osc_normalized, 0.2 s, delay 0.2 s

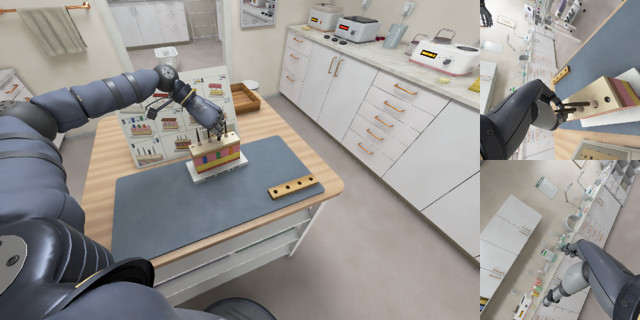R 375 -474 523, 98 -20 0, -20 -97 -11, 96, tips 15 -12 123, 21 106 124, 4 106 125, -13 107 122, -28 104 102. L 547 313 161, 45 -17 -88, 36 93 0, 1, tips 15 -35 124, 16 -56 126, 7 -45 63, -10 -42 56, -22 -41 51. Base. Head 25 47. Camera 123 33 559, 62 29 -73, 42 -91 0

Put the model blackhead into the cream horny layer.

[0.000, 0.000, 0.000, 0.000, 0.000, 0.000, -1.00, 0.000, 0.000, 0.000, 0.000, 0.000, 0.000, 0.000, 0.000, 0.000, 0.000, 0.000, 0.000, 0.000, 0.000, 0.000, 0.000, 0.001, -0.025, 0.000, 0.000, 0.000, 1.00, 0.000, 0.000, 0.000, 0.000, 0.000, 0.000, 0.000, 0.000, 0.000, 0.000, 0.000, 0.000, 0.000, 0.000, 0.000, 0.000, 0.000, 0.000, 0.000, 0.000]
